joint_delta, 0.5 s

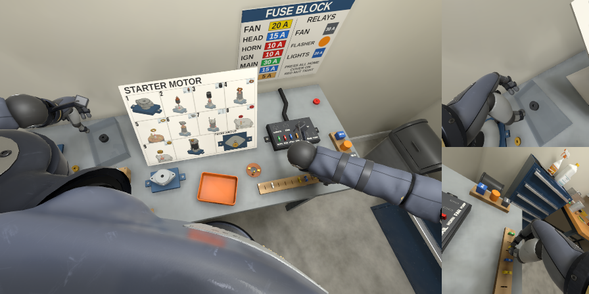R joints 57 28 -100 98 34 -105 150, 449 -187 47, 4 -5 -100, 34 -94 6, 0, tips 15 39 124, 17 53 126, 7 45 63, -10 43 56, -22 42 51. L joints 71 116 -112 121 25 -37 87, 278 573 161, 0 0 -100, -75 -66 0, 44, tips 15 -17 124, 23 -77 125, 6 -76 125, -10 -40 66, -21 -39 60. Torso joints 856. Base. Head 23 63. Camera 108 24 707, 42 18 -89, 39 -92 0

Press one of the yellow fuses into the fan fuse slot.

R491496498485493509501500t502515495i502484494m500499501r500500500l501500501 L500500500500500500500501t500500500m500501500r500500500l501500500 B500500500 E500500
